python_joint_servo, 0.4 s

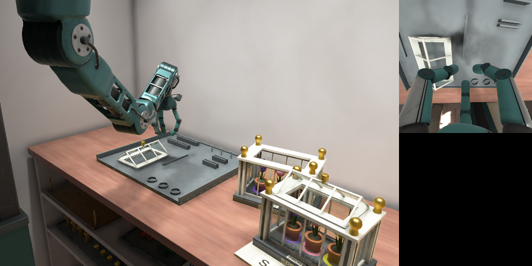R joints -24 41 77 22 -90 142, 564 243 143, 0 -9 -100, -40 -91 8, 34, tips 0 -25 152, 22 13 152, -22 13 152. Torso joints 706. Base. Camera -224 -667 573, 69 64 -34, 69 -73 2
arm.servo_j([-0.412, 0.714, 1.349, 0.382, -1.569, 2.472])
arm.gripper.move(0.034)
arm.move_thumb(0.000, -0.025, 0.152)
arm.move_index(0.022, 0.013, 0.152)
arm.move_middle(-0.022, 0.013, 0.152)
torso.move(0.706)
base.move(0.000, 0.000, 0.000)

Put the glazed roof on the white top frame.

arm.servo_j([-0.520, 0.733, 1.208, 0.503, -1.477, 2.324])
arm.gripper.move(0.033)
arm.move_index(0.021, 0.012, 0.152)
arm.move_middle(-0.021, 0.012, 0.153)
